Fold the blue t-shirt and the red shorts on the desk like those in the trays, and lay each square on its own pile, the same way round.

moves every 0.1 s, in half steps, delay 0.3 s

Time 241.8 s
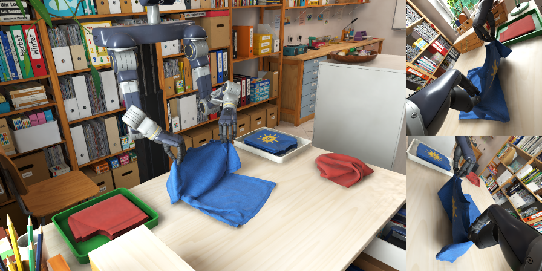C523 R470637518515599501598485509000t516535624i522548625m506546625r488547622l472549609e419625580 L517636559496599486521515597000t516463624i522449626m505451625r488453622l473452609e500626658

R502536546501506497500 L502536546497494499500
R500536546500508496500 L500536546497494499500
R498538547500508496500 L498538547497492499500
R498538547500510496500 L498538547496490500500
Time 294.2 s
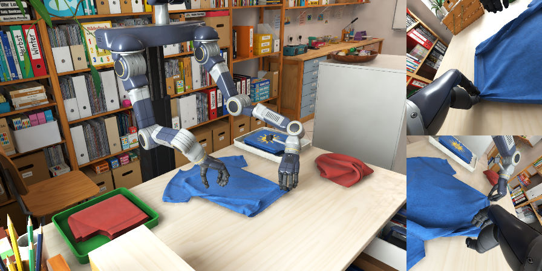C523 R503658506500600500589500546036t515522624i521572625m504572625r487573621l473575609e437625555 L574675523498600497542504591000t515462626i522449626m505448626r487453622l472451609e533609603

R424512516
R424512516
R427514516
R428516518
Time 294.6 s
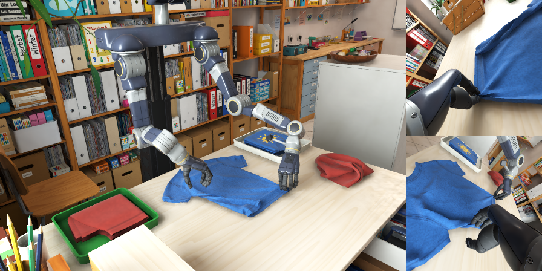C523 R485659509500600500589500546036t515522624i521572625m504572625r487573621l473575609e429628561 L574675523498600497542504591000t515462626i522449626m505448626r487453622l472451609e533609603

R428518518
R434520517 L507472496
R444518514
R456514512
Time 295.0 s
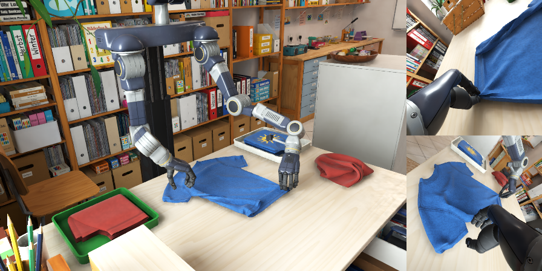C523 R471661512500600500589500546036t515522624i521572625m504572625r487573621l473575609e422628569 L575675523498600496542504591000t515462626i522449626m505448626r487453622l472451609e534609603

R469512510
hold
R496504505
hold
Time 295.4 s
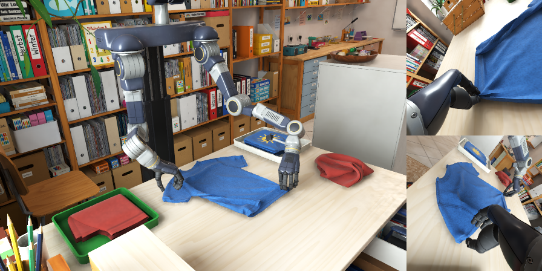C523 R459665515500600500589500546036t515522624i521572625m504572625r487573621l473575609e419628574 L575674523498600496542504591000t515462626i522449626m505448626r487453622l472451609e533609603

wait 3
R496502502
R496504502
R497504504
hold
hold
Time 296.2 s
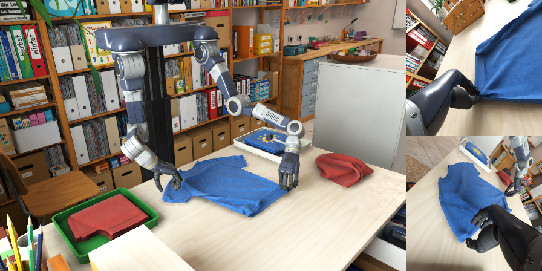C523 R457665515500600500589500546036t515522624i521572625m504572625r487573621l473575609e418628575 L575674523498600496542504591000t515462626i522449626m505448626r487453622l472451609e533609603

hold
R500508500500502500500
R501516497
R503522496500504500500
R503524496 L505476497
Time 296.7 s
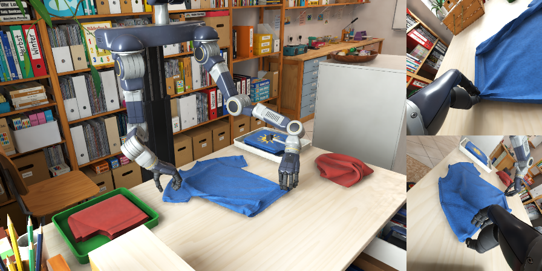C523 R457666515500600500589500546036t515522624i521572625m504572625r487573621l473575609e418628576 L575674523498600496542504591000t515462626i522449626m505448626r487453622l472451609e533609603

R502526499500504500500
R500526500 L507474496
R498526501
R498526501
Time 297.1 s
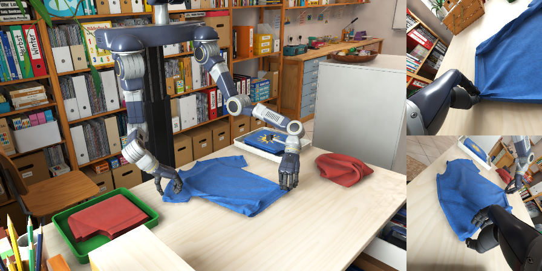C523 R458670514499600500590500544036t515522624i521572625m504572625r487573621l473575609e418628575 L575675523498600496542504591000t515462626i522449626m505448626r487453622l472451609e533609603

R499524503
R497520504
hold
hold
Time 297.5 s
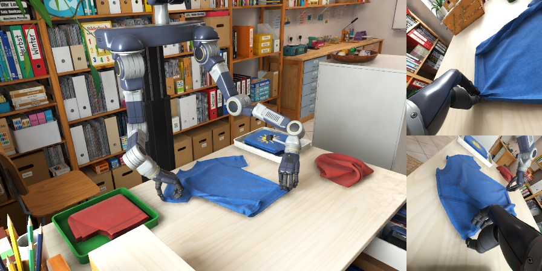C523 R458675514499600500590500543036t515522624i521572625m504572625r487573621l473575609e418628575 L575675523498600496542504591000t515462626i522449626m505448626r487453622l472451609e533609603

hold
Rt500504500i500497500m500496500r500496500l500496500
R499504503t500505500m500495500r500495500l500495500
Rt500505500i500496500l500495500 L505474497
Rt500504500i500496500m500496500r500495500l500495500
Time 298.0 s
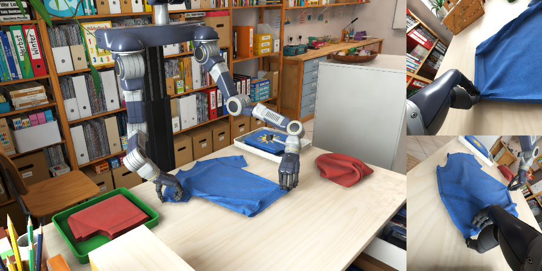C523 R458677514500600500590500543036t515522624i521572625m504572625r487573621l473575609e418628576 L575675523498600496542504591000t515462626i522449626m505448626r487453622l472451609e533609603

Rt500504500m500496500r500495500l500495500
Rt500504500i500496500m500496500r500495500l500495500
Rt500504500m500496500r500495500l500495500
Rt500504500i500496500m500496500r500495500l500495500
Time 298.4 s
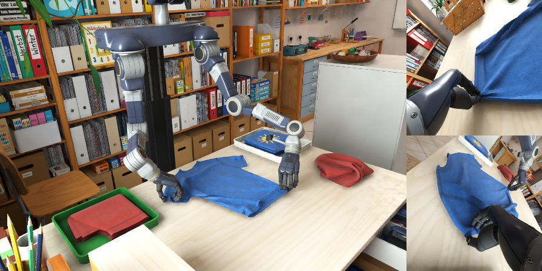C523 R458677514500600500590500543025t515527624i521568625m504567625r487567621l473569609e418628576 L575675523498600496542504591000t515462626i522449626m505448626r487453622l472451609e533609603

Rt500504500i500496500m500496500r500495500l500495500
Rt500505500m500496500r500495500l500495500
Rt500505500i500496500m500496500r500495500l500495500
Rt500505500i500496500m500496500r500495500l500495500
